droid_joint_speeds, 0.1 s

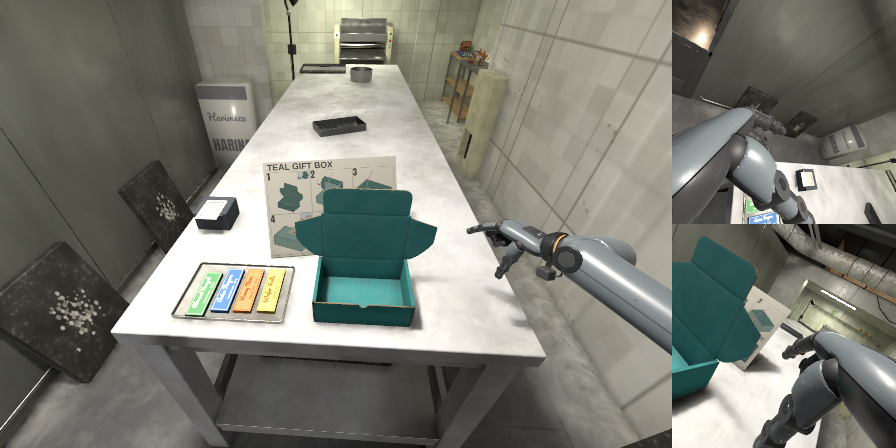R joints 22 67 -27 95 84 -26 -8, 674 -331 195, 35 28 -90, 84 33 43, 71, tips 17 -13 122, 29 105 124, 6 44 75, -13 40 67. L joints -35 50 79 139 -112 78 -58, 374 457 498, 95 -21 -23, -11 -92 38, 71, tips 17 13 122, 29 -105 124, 6 -44 75, -13 -40 67. Torso joints 855. Base. Head 3 38. Camera 136 4 683, 79 4 -62, 5 -100 0

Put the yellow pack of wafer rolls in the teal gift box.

[0.00, -0.03, -0.01, -0.03, 0.01, 0.01, -0.04, 0.26, 0.000, 0.000, 0.000, 0.000, 0.000, 0.000, 0.000, 0.000, 0.000, 0.000, 0.000, 0.000, 0.23, -0.03, -0.43, -0.13, 0.25, -0.34, 0.53, 0.26, 0.000, 0.000, 0.000, 0.000, 0.000, 0.000, 0.000, 0.000, 0.000, 0.000, 0.000, 0.000, 0.013, 0.000, 0.000, 0.00, 0.00, 0.00]
